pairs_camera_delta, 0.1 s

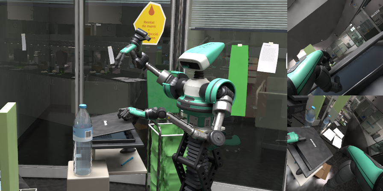R -98 -175 2020, -3 98 17, -82 7 -57, 96, tips 15 -12 123, 21 106 124, 4 106 125, -13 107 122, -28 104 102. L -118 146 1820, -73 68 12, 69 72 12, 26, tips 16 -18 106, 16 -75 107, 6 -43 74, -10 -40 66, -22 -39 60. Camera 1697, 3 -98 -17

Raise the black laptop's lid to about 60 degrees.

R: position x=+0 y=+0 z=+0 | L: position x=-4 y=-19 z=-4 rotation rx=+0.0 ry=+0.0 rz=+0.1 grip=-1 thumb thumb_x=+0 thumb_y=+0 thumb_z=+0 index index_x=+0 index_y=+0 index_z=+0 middle middle_x=+0 middle_y=+0 middle_z=+0 ring ring_x=+0 ring_y=+0 ring_z=+0 little little_x=+0 little_y=+0 little_z=+0
